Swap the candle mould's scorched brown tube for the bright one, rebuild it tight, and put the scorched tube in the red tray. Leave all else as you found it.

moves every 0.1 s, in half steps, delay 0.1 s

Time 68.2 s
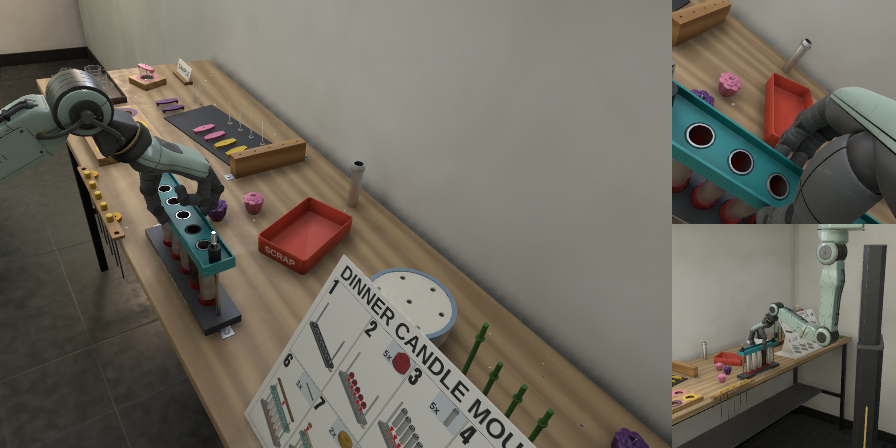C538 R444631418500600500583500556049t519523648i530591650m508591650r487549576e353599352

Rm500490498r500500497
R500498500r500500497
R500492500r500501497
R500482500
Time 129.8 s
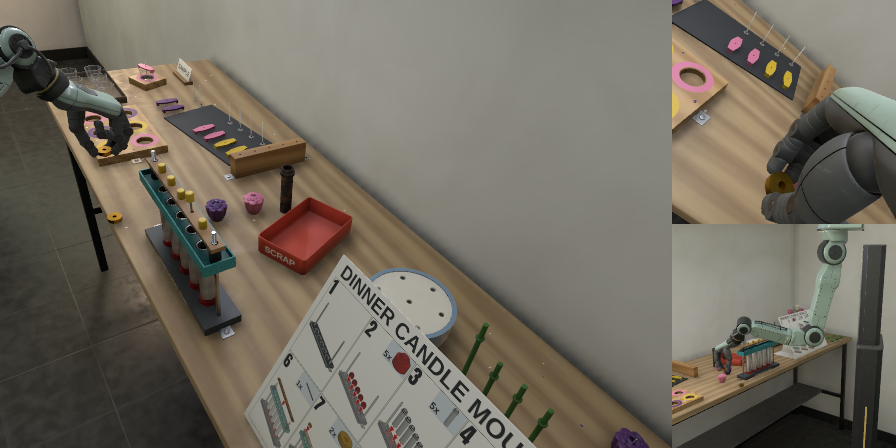C538 R389637476500600500579500562019t520535649i531572650m508575651r487550570e354597371

R565430443498494501500t502520494r500501498
R565432443499496498500
R566434444499496498500
R567438442498494501500
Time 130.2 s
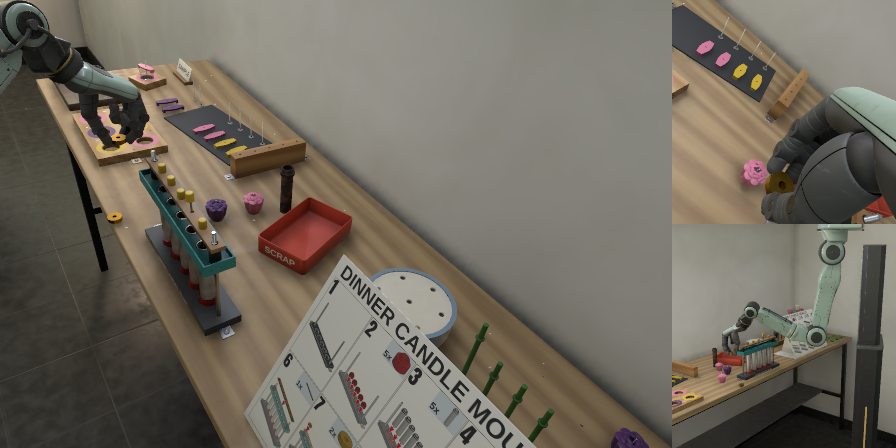C538 R404621463500600501576500565019t520535649i531572650m508575650r486551568e356598366

R572446438498494501500
R578456436499494498500
R578470436499494498500
R570482443498496501500
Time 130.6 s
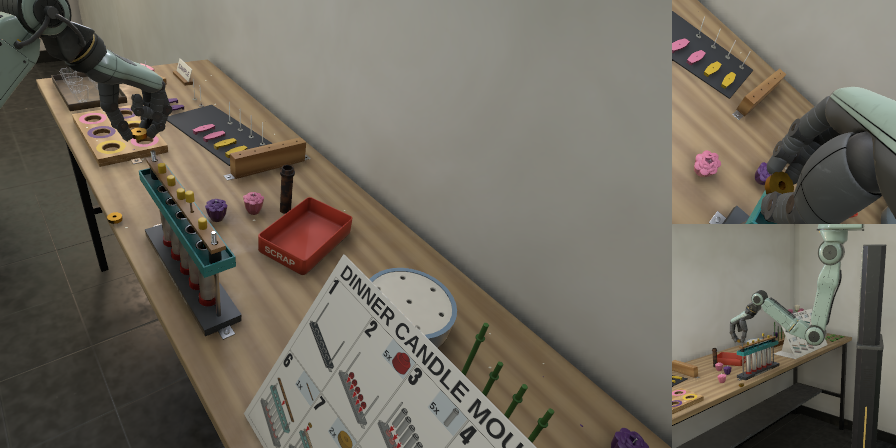C538 R420610450500600501572499569019t520535649i531572650m508575650r487551568e359598365

R545506464498498501500
R520524485499498498500
R505522496
hold
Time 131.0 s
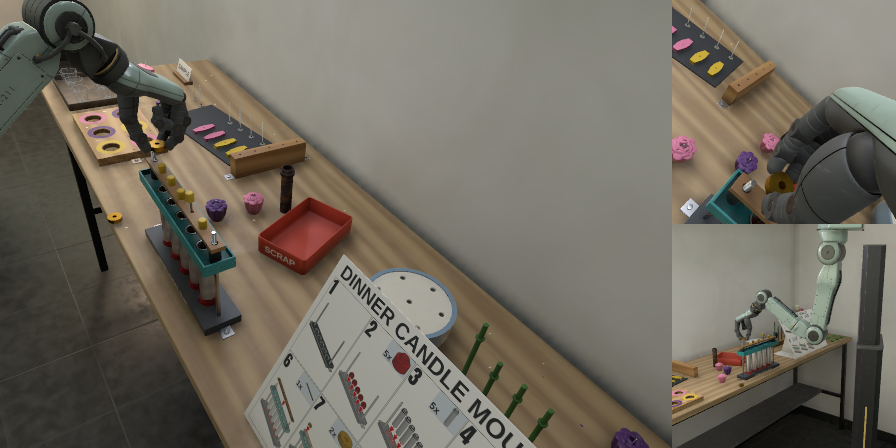C538 R429612443499600500571500571019t520535649i531572650m508575650r487551568e361598363

hold
hold
R492500507
R484502514
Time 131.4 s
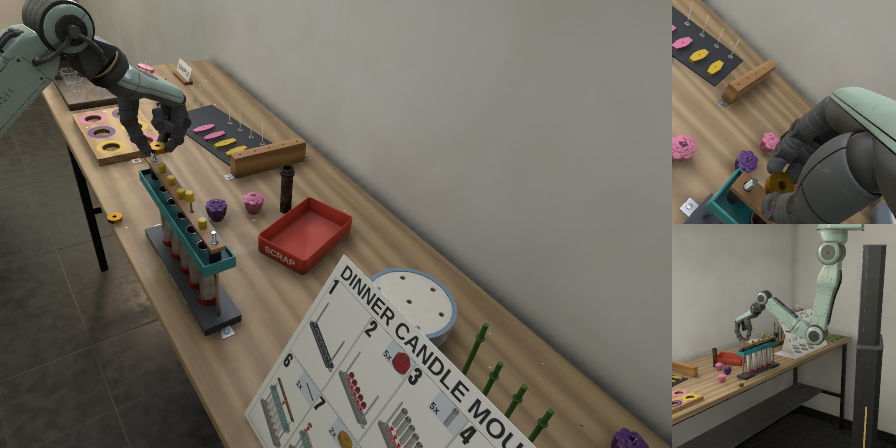C538 R429613443500600500571500570019t520535649i531572650m508575650r487551568e361598362

R482502516
R484502516
R491506511
R497510503
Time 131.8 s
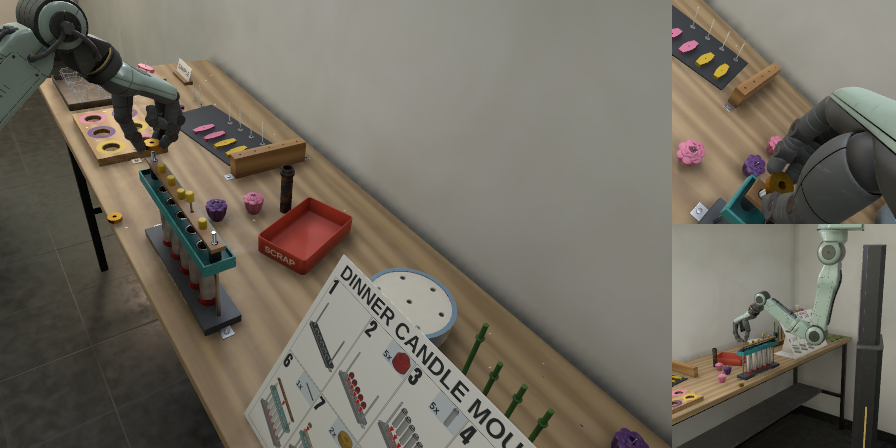C538 R425613446500600500571500570019t520535649i531572650m508575650r487551568e360598363

R500514500
R500518500
R500518500
R500516500t501515496i499493498m500492497r500501500
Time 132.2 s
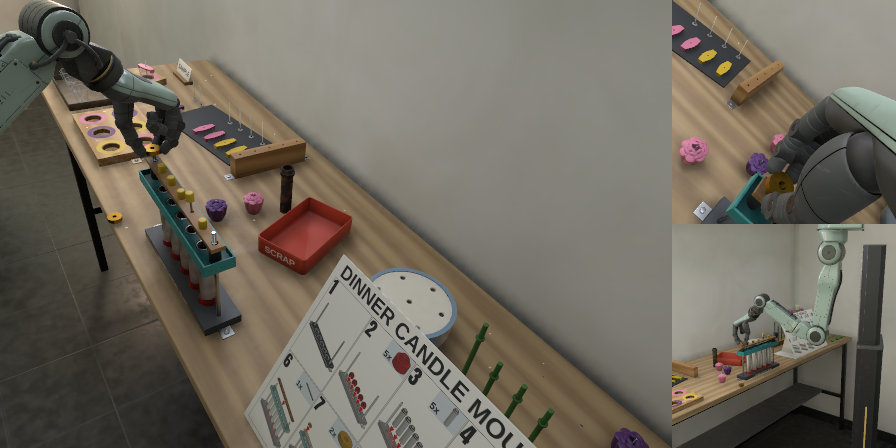C538 R425617446500600500571500570019t520535649i531572650m508575650r487551568e359598362

Rt500505499i500498499m500497499r500501500
Rt500499500i500501500m500501500r500499500
R498502501r500499500
Ri500501500m500501500
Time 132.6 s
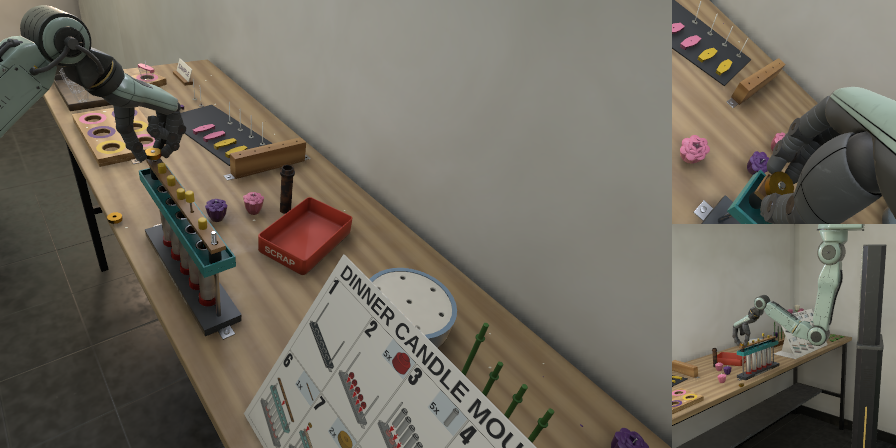C538 R425618446500600500571500570022t520534649i531573650m508576650r487551568e359598361

Rt500499500i500501500
Rt500497500i500503500m500503500
Rt500493500i500508500m500507499r500499503
Rt500492500i500511500m500510499r500499506
Rt500493500i500511500m500508500r500499506
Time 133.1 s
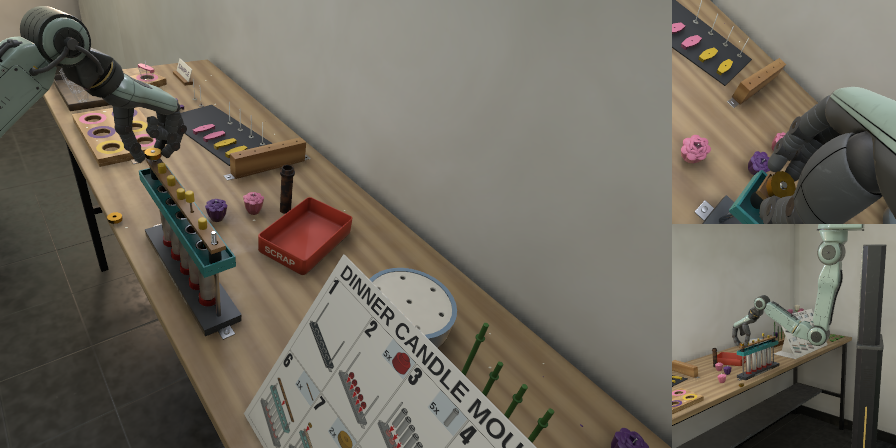C538 R425619446500600500571500570030t519530649i531577650m508580650r487550569e358598361

Rt500497500r500499507
Rr500499506
hold
Rr500500502
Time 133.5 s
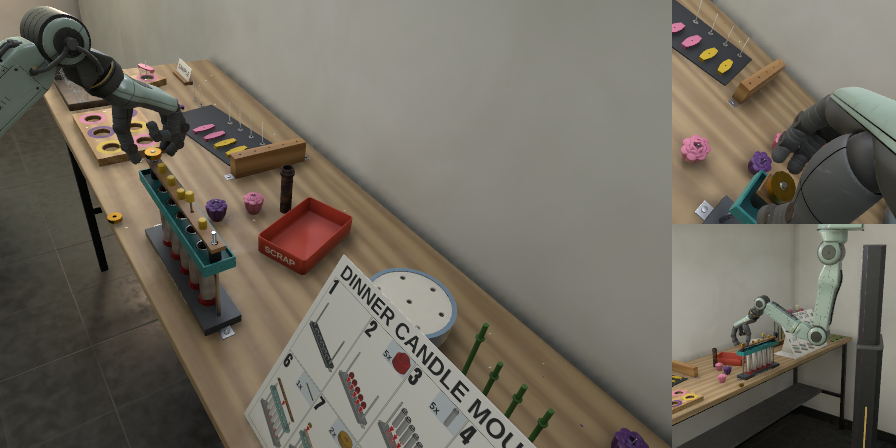C538 R425619446500600500571500570045t519524649i531588650m508588650r487548578e358598361

hold
hold
R504498526
R511496551
R521498552
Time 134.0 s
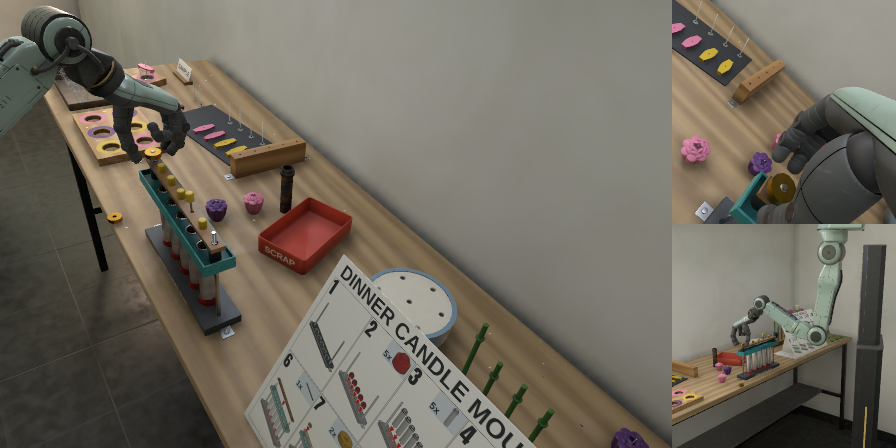C538 R425618448500600500571500570045t519524649i531588650m508588650r487548579e359598362

R531500536
R540500512
R543498490t498504499
R534498470t495504499
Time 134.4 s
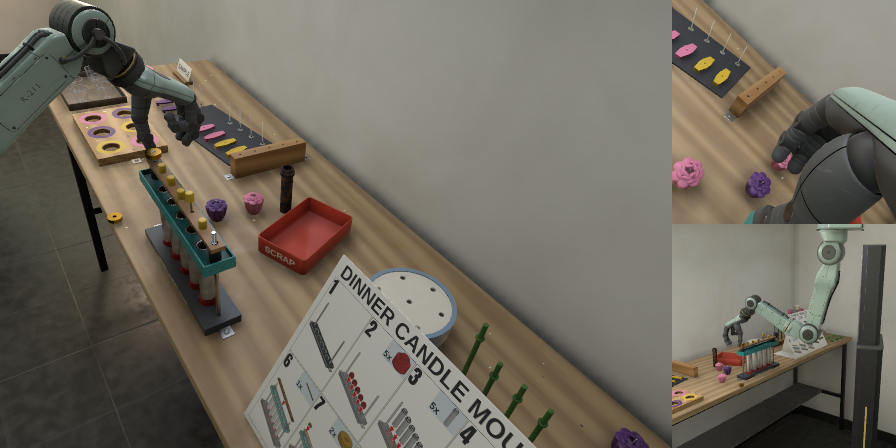C538 R431618457500600500571500570047t524522649i531588650m508588650r487548579e365596370

R517500456t491501499
R493504454t492496500
R472504461t494492501
R458502482t498489501
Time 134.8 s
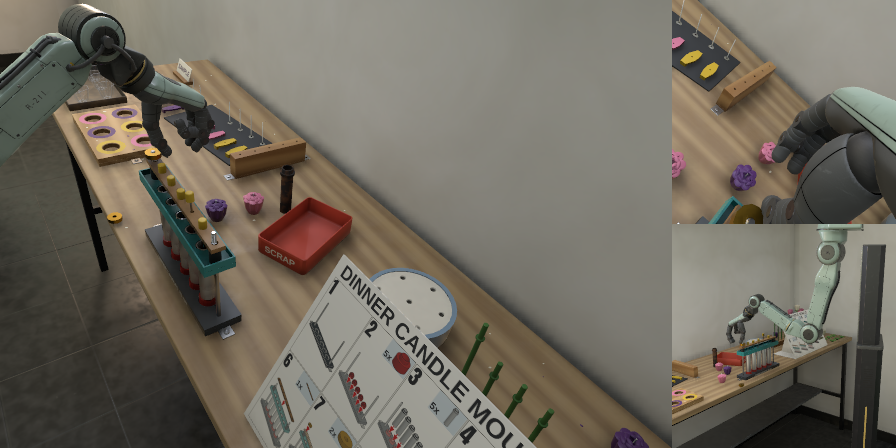C538 R435618450500600500571500570036t518533647i531588650m508588650r487548579e365597367

R453502505t501488501
R463504527t506491501
R482502542t508497501
R508500542t507502501
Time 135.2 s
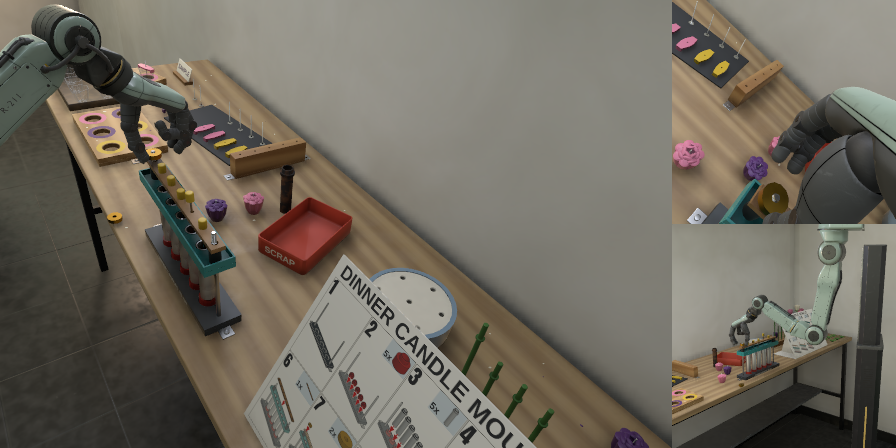C538 R427618450500600500571500570051t514518648i531588650m508588650r487548579e361598364

R527500531t504505501
R537500511t502505500
R541500491t499507500
R532500470t495505499
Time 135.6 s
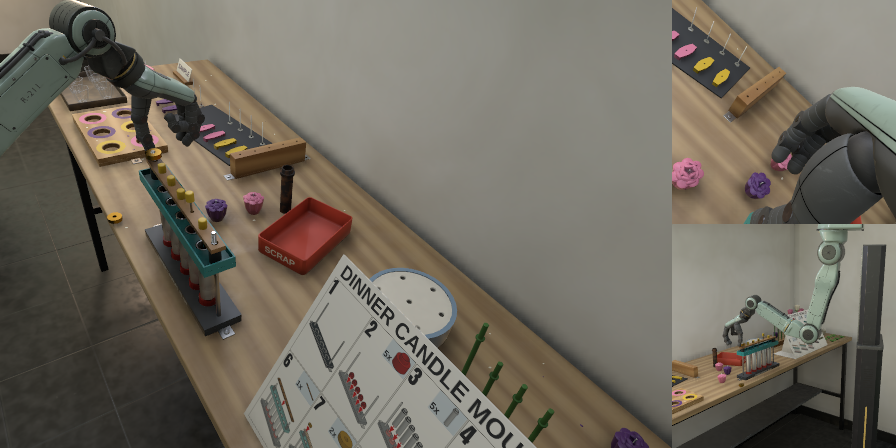C538 R431618457500600500571500570049t525520649i531588650m508588650r487548579e365596370

R517502456t492502500
R493504454t490497500
R474504458t491492501
R457504478t495487501
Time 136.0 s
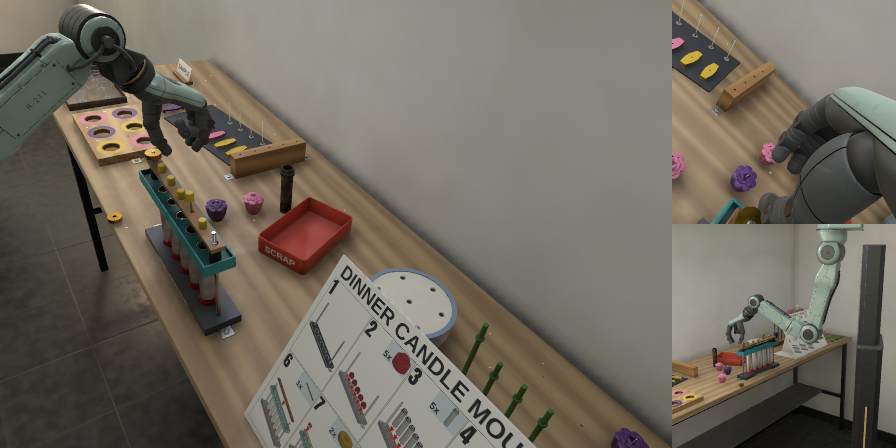C538 R435618451500600501571499570034t520535647i531588650m508588650r487548579e365597367

R450504502t500485502
R460504526t506488502
R482502542t508495501
R508502542t507500500
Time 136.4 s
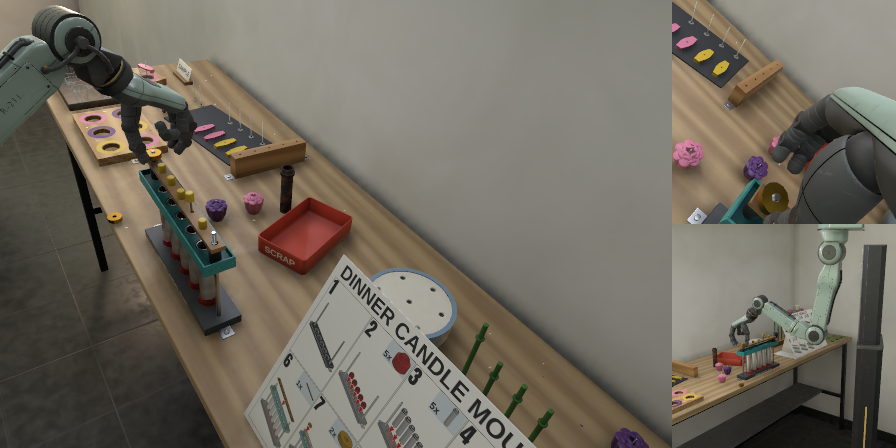C538 R427618450500600500571500570051t514518649i531588650m508588650r487548579e361598364

R527502531t505504500
R537500511t502505500
R540498489t499507500
R530500471t495506499
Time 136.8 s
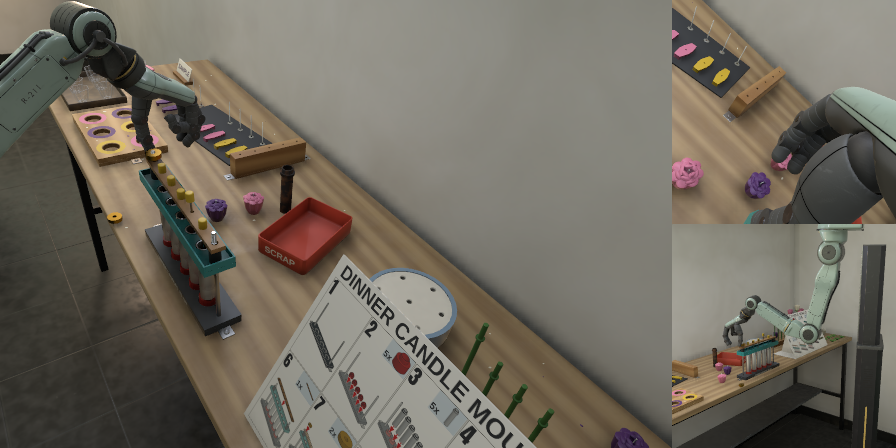C538 R431619457500600500571500570051t525518649i531588650m508588650r487548579e365596370

R519502456t490505499
R497502453t488498500
R475504458t488491501
R456504477t493486502
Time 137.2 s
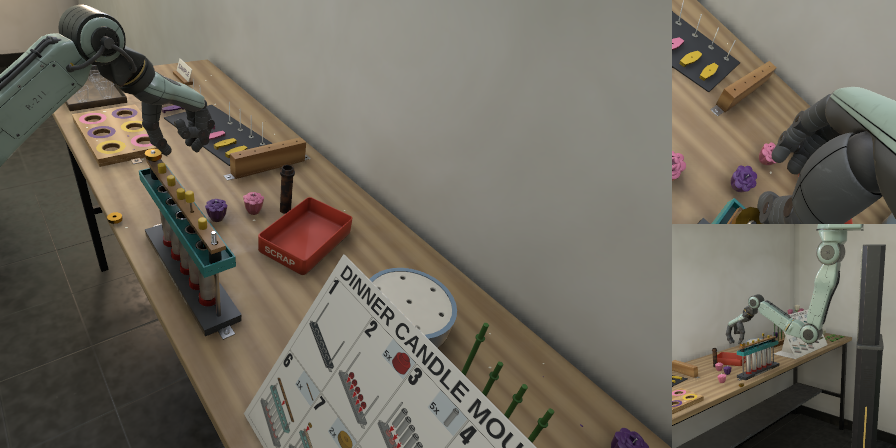C538 R435618451500600501572500570034t521536647i531588650m508588650r487548579e365597367

R450504502t498485502
R460504526t504489502
R480502540t507495501
R508502542t508501500
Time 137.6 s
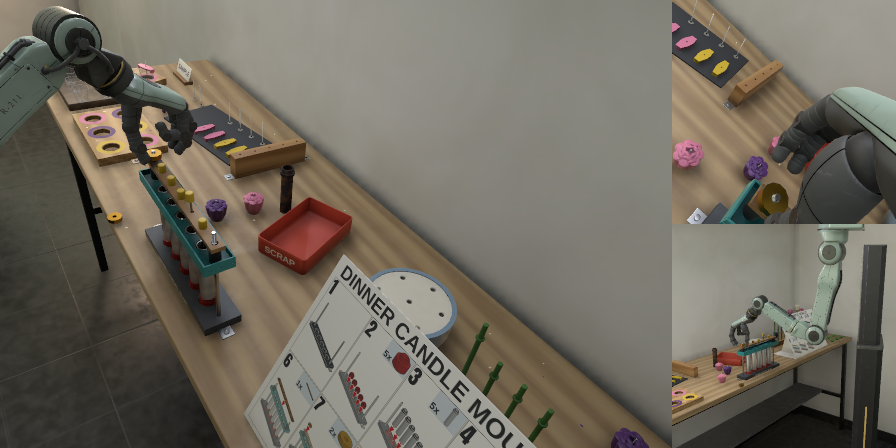C538 R427619450500600500571500570051t512518649i531588650m508588650r487548579e361598364

R527502531t506504500
R539500510t503506500
R543500490t500509499
R541500470t495509499
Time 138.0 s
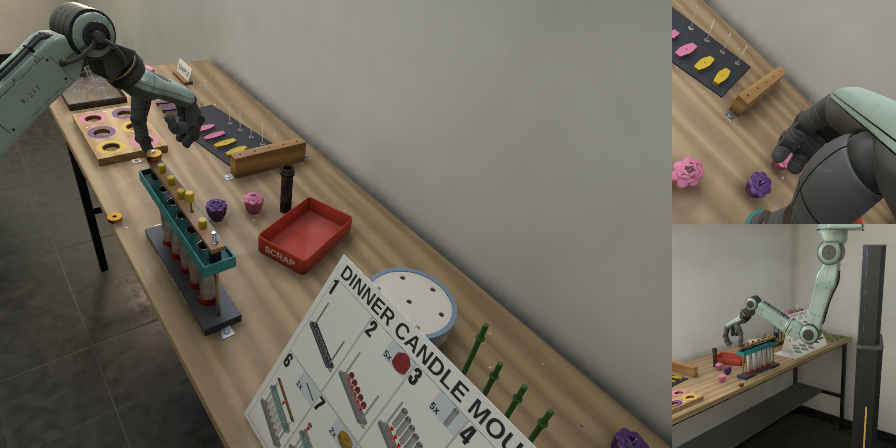C538 R431619457500600500571500570053t525516649i531588650m508588650r487548579e365596370

R532500451t490507499
R502502442t487500500
R466502448t490496500
R441502473t496495501
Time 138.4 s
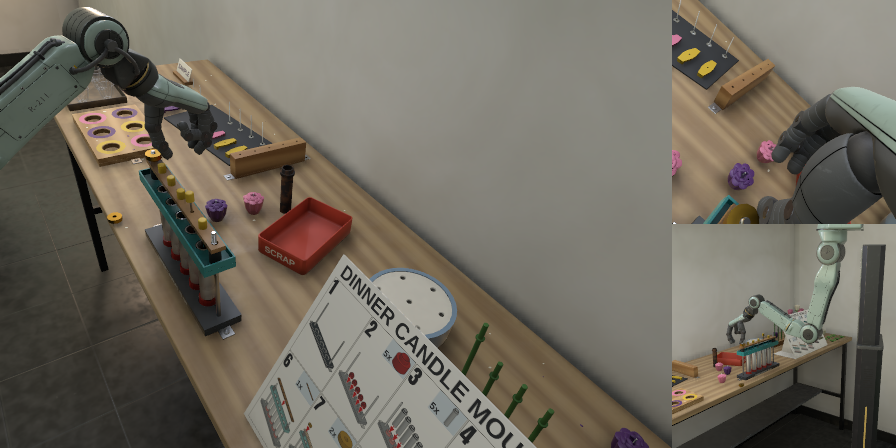C538 R436619449500600500571500570040t521529648i531588650m508588650r487548579e365597366

R434502499t501497501
R460502507t503498501
R491502503
hold
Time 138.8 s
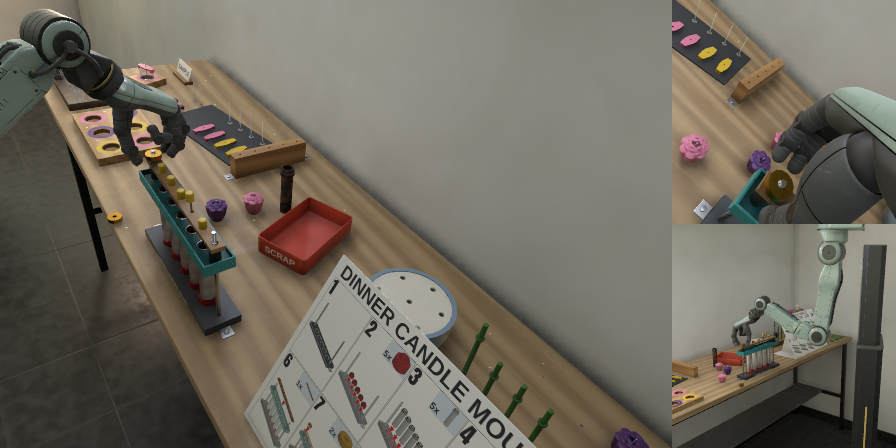C538 R425619446501600500571499570045t518524649i531588650m508588650r487548579e358598360

hold
hold
hold
R497500503
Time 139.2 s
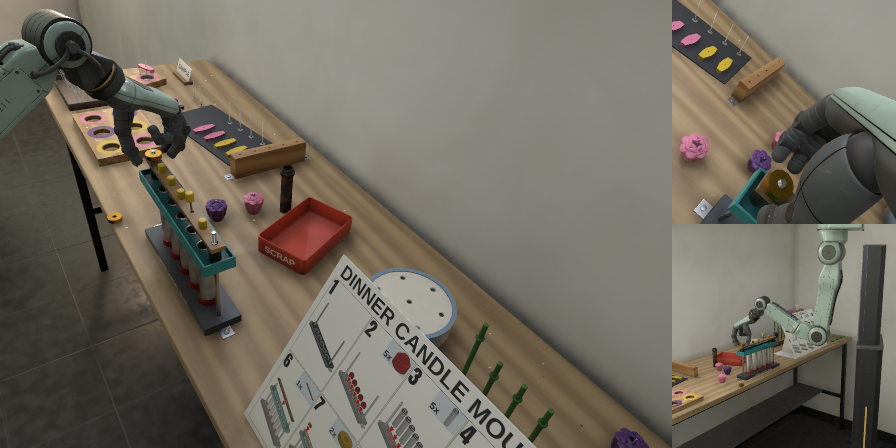C538 R425619446500600500571500570045t519524649i531588650m508588650r487548579e358598360

hold
hold
hold
hold
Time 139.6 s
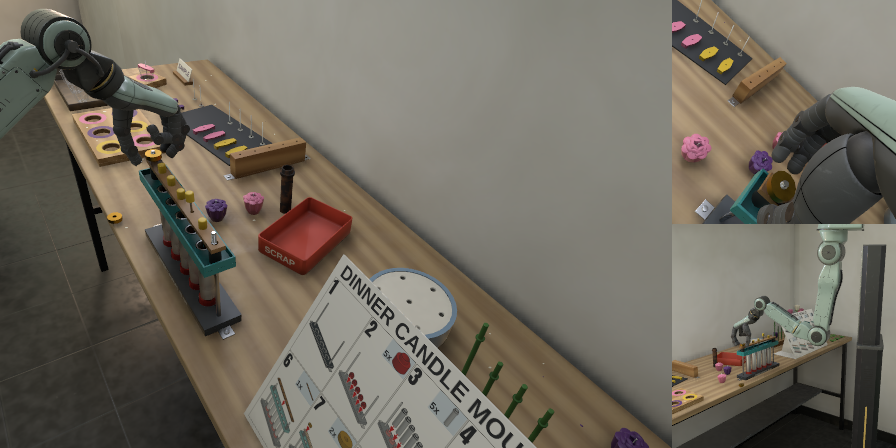C538 R425619446500600500571500570045t519524649i531588650m508588650r487548579e358598360

hold
R503498528
R509498554
R521498552
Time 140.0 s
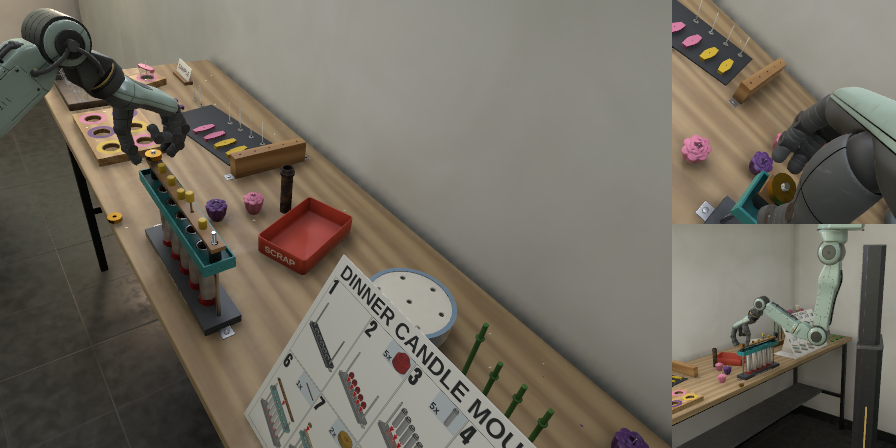C538 R425619449500600500571500570045t519524649i531588650m508588650r487548579e359598362

R531500536
R538500513t499502499
R541498491t498503499
R532500468
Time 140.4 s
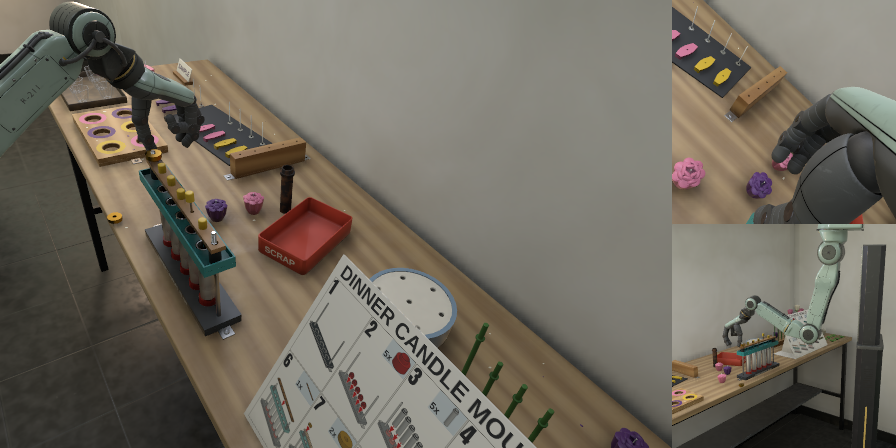C538 R431619457500600500571500570046t523524649i531588650m508588650r487548579e365596370

R517500456t494499500
R493502454t493495501
R472504461t493490501
R456504481t497486502
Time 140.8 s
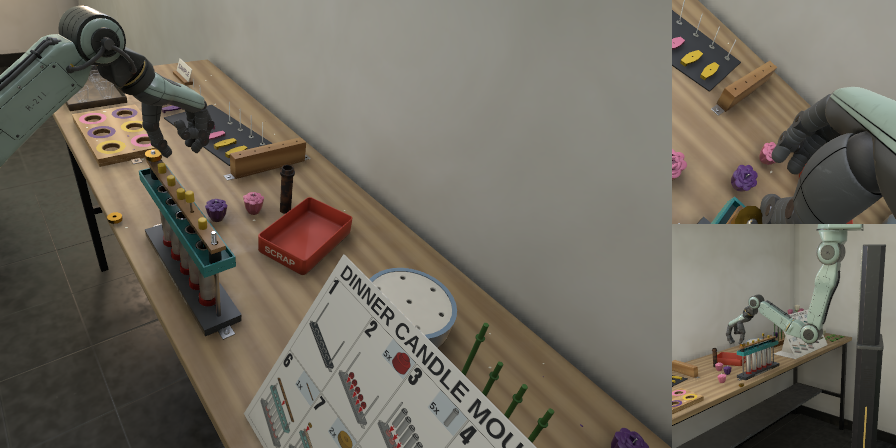C538 R435619451500600501571500570035t519535647i531588650m508588650r487548579e365597367

R451504497t502485502
R457504497t507489502
R472504490t508496501
R486504490t504502500
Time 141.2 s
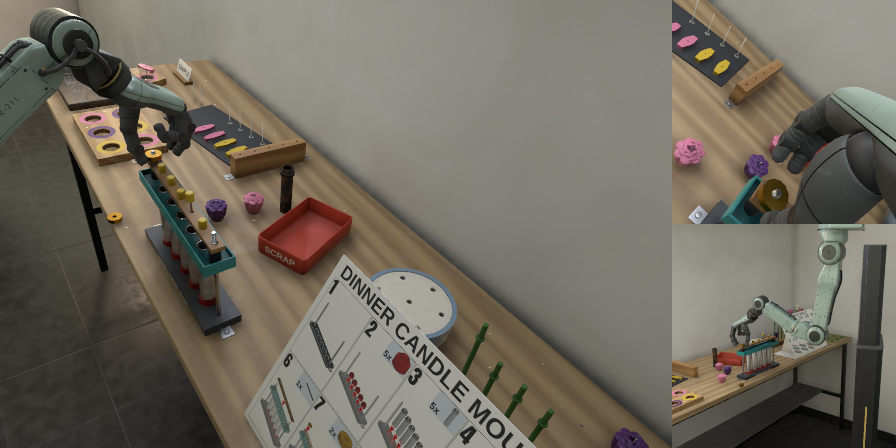C538 R426619448500600500571500570050t516519649i531588650m508588650r487548579e359598362

Rt502505500
Rt500505500
hold
hold
